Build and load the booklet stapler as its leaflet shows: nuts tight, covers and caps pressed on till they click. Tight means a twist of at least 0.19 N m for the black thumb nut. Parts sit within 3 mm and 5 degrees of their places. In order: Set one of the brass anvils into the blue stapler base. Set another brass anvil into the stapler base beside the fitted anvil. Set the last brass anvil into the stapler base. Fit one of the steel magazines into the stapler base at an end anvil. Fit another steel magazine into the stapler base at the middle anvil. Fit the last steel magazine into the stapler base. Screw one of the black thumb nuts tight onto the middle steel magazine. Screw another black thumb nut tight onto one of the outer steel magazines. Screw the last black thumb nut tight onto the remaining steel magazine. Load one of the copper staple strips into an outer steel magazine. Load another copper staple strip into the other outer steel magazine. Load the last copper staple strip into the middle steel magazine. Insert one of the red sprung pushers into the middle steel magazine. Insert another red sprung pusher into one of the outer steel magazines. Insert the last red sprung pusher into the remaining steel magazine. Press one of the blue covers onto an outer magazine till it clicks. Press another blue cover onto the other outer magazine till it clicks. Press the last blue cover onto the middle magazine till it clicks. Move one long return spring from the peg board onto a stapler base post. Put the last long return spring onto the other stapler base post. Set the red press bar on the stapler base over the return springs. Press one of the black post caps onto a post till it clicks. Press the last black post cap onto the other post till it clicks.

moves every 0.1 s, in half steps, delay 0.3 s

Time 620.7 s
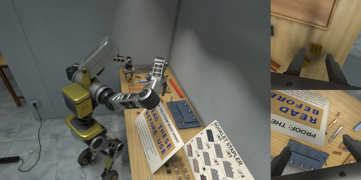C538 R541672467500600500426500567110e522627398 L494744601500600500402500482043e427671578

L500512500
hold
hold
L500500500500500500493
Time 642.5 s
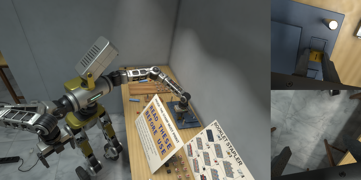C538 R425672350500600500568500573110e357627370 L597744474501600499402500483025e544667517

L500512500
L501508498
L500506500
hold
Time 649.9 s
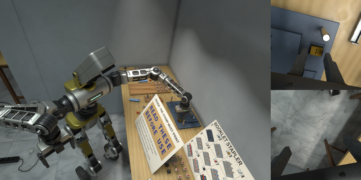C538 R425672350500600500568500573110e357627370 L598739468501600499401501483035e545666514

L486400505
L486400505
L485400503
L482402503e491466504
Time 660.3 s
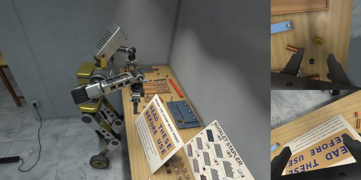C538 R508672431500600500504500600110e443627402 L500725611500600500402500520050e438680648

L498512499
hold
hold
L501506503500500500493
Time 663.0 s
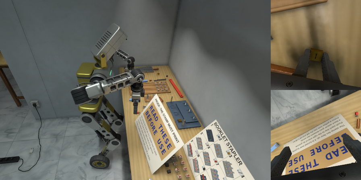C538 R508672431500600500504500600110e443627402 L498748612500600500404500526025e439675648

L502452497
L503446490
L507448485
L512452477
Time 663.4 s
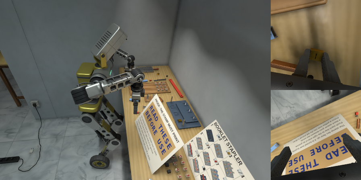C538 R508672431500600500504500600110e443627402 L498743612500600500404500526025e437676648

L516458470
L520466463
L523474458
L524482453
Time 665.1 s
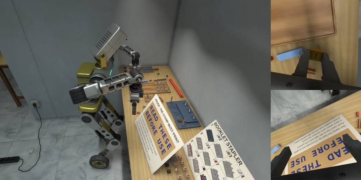C538 R506672429500600500507500600110e441627402 L510726591500600500404500529025e462668647

R499500497 B500500432
B500500429
B500500429
B500500433
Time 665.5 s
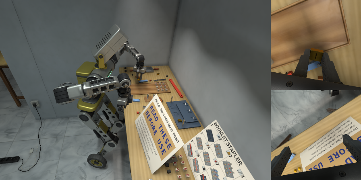C538 R489672418500600500524500597110e422627402 L521726577500600500411500545025e482668641

B500500440
B500500450
B500500462
R502500502 B500500475
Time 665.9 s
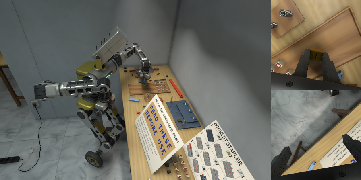C538 R466672408500600500544500590110e397627407 L531726557500600500422500563025e507668628

B500500489
R502500500 L500500502
R502500500
hold
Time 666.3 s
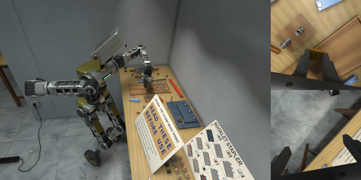C538 R454672405500600500553500585110e383627412 L534726547500600500429500571025e520668618

hold
L506500494500498500500
L514500484500496500500
L527500471500492500500
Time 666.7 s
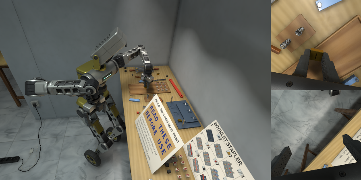C538 R455672405500600500553500585110e383627412 L534726547500600500429500571025e520668618

L541500459500488500500
L556498446500482500500
L566498434500474500500
L576500424500466498500e556474418
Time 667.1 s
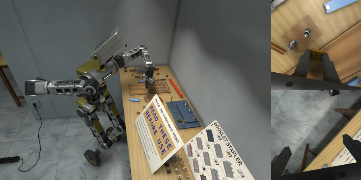C538 R455672405500600500553500585110e383627412 L539726543500600500426500567025e524667614

L580500418498462498500
L583498416498458498500
L582500418500456500500
L580500420500458498500
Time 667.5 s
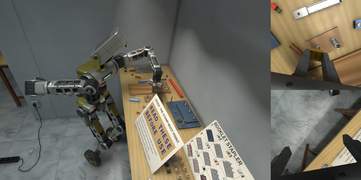C538 R455672405500600500553500585110e383627412 L554726527500600501413499550025e536662599

L576502422498460498500
L570504428498462498500e517502406
L566508436500466498500e509502410
L558514444500472498500
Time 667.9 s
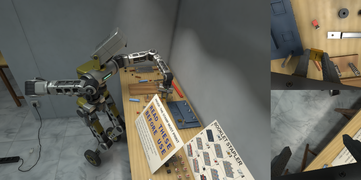C538 R455672405500600500553500585110e383627412 L572726509499600500402499519025e545661578

L551520451500478498500
L543524459498482498500
L537528465498486498500
L529534475500488498500
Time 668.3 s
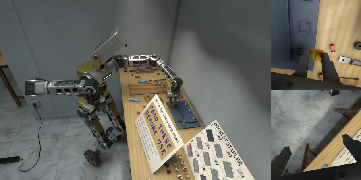C538 R455672405500600500553500585110e383627412 L585729495499600500400499495025e547662558

L519538483500490498500
L510532492
L506522498500498500500
L504510500
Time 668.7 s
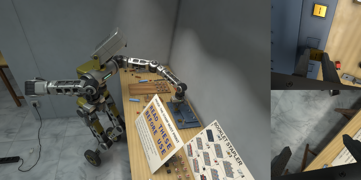C538 R455672405500600500553500585110e383627412 L592736488500600500401500485025e546669543

L500504500
hold
L500500500
hold
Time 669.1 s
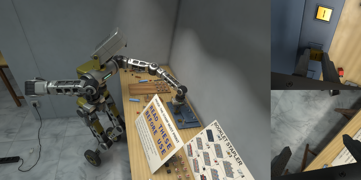C538 R455672405500600500553500585110e383627412 L594740488500600500401500483025e545672539

L500500500
L504508500
L506518502
L504520500
L502514500
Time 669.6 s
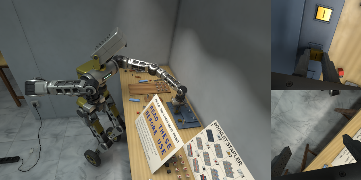C538 R455672405500600500553500585110e383627412 L594740488500600500401500483025e545672539

L500512500
L500510500
L500506500
hold
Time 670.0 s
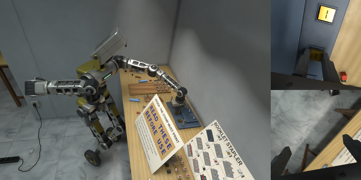C538 R455672405500600500553500585110e383627412 L594744488500600500401500483025e544675538

hold
L500502500500500500510
hold
hold
hold
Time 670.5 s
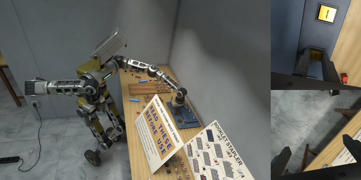C538 R455672405500600500553500585110e383627412 L594745488500600500401500483025e544676537

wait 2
L500488500
L500478500
L502466502
L502462508502500500511
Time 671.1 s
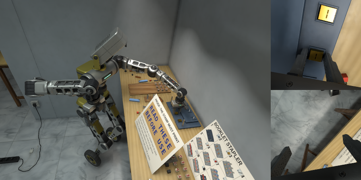C538 R455672405500600500553500585110e383627412 L594745488500600500401500483035e544676537

L507464524
L515472546500498500500e513476542
Re500498500 L524476573500494502500e512476562
L529476593500492502500e510482572
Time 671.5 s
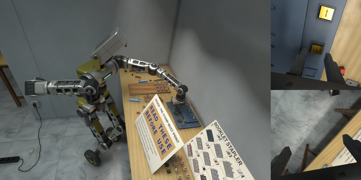C538 R455672405500600500553500585110e383627412 L595737489500600500401500483046e545672539

L531480603500488500500e508486578
L531482605500484500500e502486574
L523486603500484500500
L515488600500484500500
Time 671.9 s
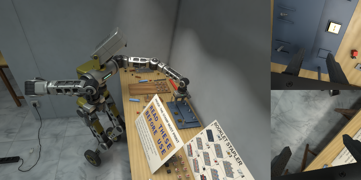C538 R455672405500600500553500585110e383627412 L600732506500600500402500478046e547667552

L509488602500482500500
L501488604500480500500
L491488608500478500500
L485488614500476502500e469492587
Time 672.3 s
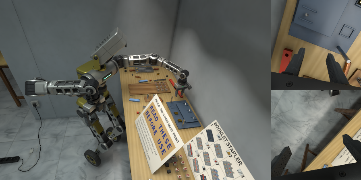C538 R455672405500600500553500585110e383627413 L605729529500600500406500466046e547665569

L477490615500476502500e463494587
L471494613500476500500e453498589
L467496615502476500500
L464498619502474502500
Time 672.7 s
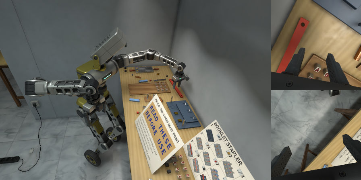C538 R455672405500600500553500585110e383627413 L603726554500600500413500450046e542664588

L462502619500474502500
L462506619500476500500
L463508617500476500500
L463512617500476500500
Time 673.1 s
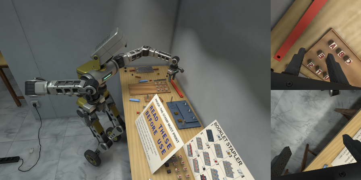C538 R455672405500600500553500585110e383627413 L595726580500600500425500434046e531665607

L463516617502478500500
L461520617502482502500
L461522613500484502500
L463522607500486500500
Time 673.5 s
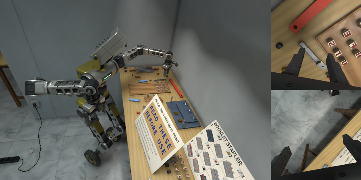C538 R455672405500600500553500585110e383627413 L587728606501600500438500422046e517670620

L469520591502490500500
L478520569502494500500
L485518546e488508504
L491514526e494510502
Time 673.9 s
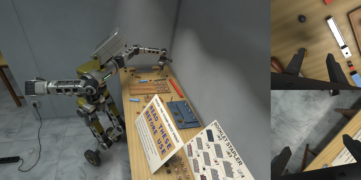C538 R455672405500600500553500585110e383627413 L578733630500600500448500415046e507673626

L498508510
hold
hold
L500506500500496500493
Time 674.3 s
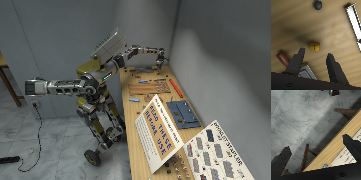C538 R455672405500600500553500585110e383627413 L575736639500600500449500414046e504674627

L500516502500492500500
L500528502500484500500
L500536502500476500500
L500538502500478498500
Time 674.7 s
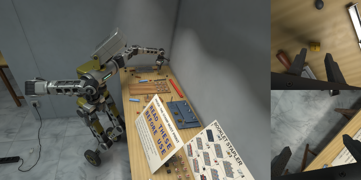C538 R455672405500600500553500585110e383627413 L575737639500600500451500413039e504674627

L500534500500484498500
L498526500500492500500
L500518500
L500510500
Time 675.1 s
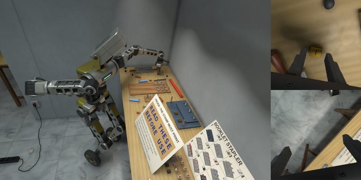C538 R455672405500600500553500585110e383627413 L575745640500600500464500407039e506674627

hold
hold
L500500500500500500493
hold
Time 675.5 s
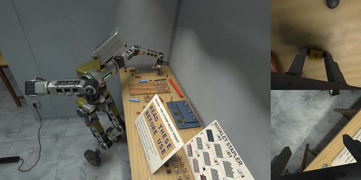C538 R455672405500600500553500585110e383627413 L575748639500600500466500406039e507674626

hold
L500500500500500500493
hold
L500500500500500500493
hold
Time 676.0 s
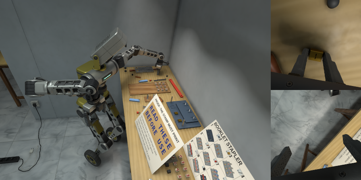C538 R455672405500600500553500585110e383627413 L575748639500600500466500406026e507674626

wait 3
L500490500
L500480498
L504476488
L509476472500502500500
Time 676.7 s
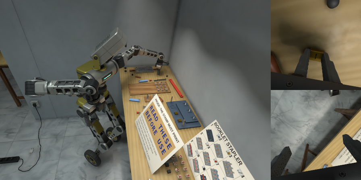C538 R455672405500600500553500585110e383627413 L575748639500600500466500406025e507674626

L513468452500506500500
L520458437500510500500
L524446421498516500500
L527442409498520500500
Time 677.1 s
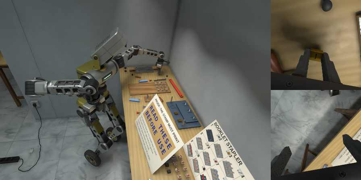C538 R455672405500600500553500585110e383627413 L576744636500600500466500406025e506674627

L527446411500520500500
L524456417500518502500
L522464417500518502500
L523470413500520500500
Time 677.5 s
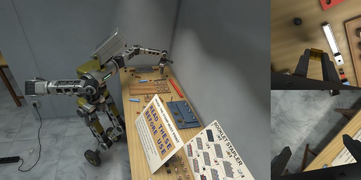C538 R455672405500600500553500585110e383627413 L581733620501600500455500411025e509672625

L523476409500524500500
L523484405500524500500
L523490397498526500500e545480457
L523494391498528500500e547474451
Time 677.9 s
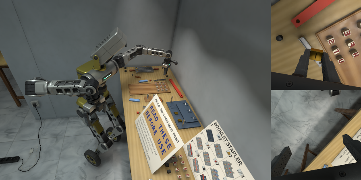C538 R455672405500600500553500585110e383627413 L586724601500600500443500418025e517670620

L523498389500528498500
L521504389500530498500
L521510385500530500500
L524514381500530500500
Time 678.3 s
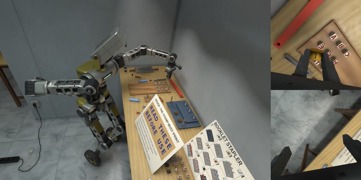C538 R455672405500600500553500585110e383627413 L591721578500600500427500431025e527665611

L524514377500530500500
L522514379498528500500e543496401
L519512385498526498500
L515508394500524498500
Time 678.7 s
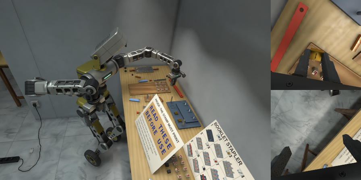C538 R455672405500600500553500585110e383627413 L596723552500600501414500450025e539663595

L507506410500518500500
L498506428500514500500
L482520441498512498500
L467536449498512498500
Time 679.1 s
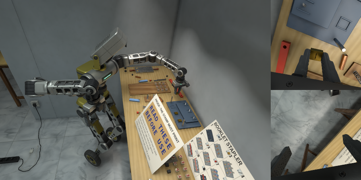C538 R455672405500600500553500585110e383627413 L601726527500600500405500468025e546663573

L461546457500510500500e500510488
L463546465500508500500
L475536479500506500500
L488526492
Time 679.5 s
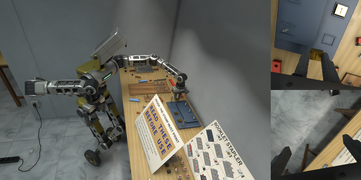C538 R455672405500600500553500585110e383627413 L597731513501600500402501478025e547666564

L496514496
hold
hold
hold
